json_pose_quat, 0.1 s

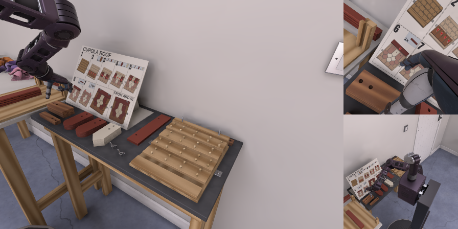R 482 35 99, 3 17 -98, 99 -15 0, 81, tips 13 -11 103, 20 89 104, 5 90 105, -9 33 59, -18 33 53. Base. Camera -67 -706 475, 81 30 -50, 38 -92 6
{"arm": {"position": [0.482, 0.035, 0.099], "rotation": [0.057, -0.757, -0.648, -0.066], "gripper": 0.081, "thumb": [0.013, -0.011, 0.103], "index": [0.020, 0.089, 0.104], "middle": [0.005, 0.090, 0.105], "ring": [-0.009, 0.033, 0.059], "little": [-0.018, 0.033, 0.053]}, "base": [0.000, 0.000, 0.000]}

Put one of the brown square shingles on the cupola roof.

{"arm": {"position": [0.482, 0.034, 0.094], "gripper": 0.066, "thumb": [0.013, 0.001, 0.104], "index": [0.020, 0.076, 0.105], "middle": [0.005, 0.078, 0.105], "ring": [-0.009, 0.033, 0.055], "little": [-0.018, 0.033, 0.051]}}
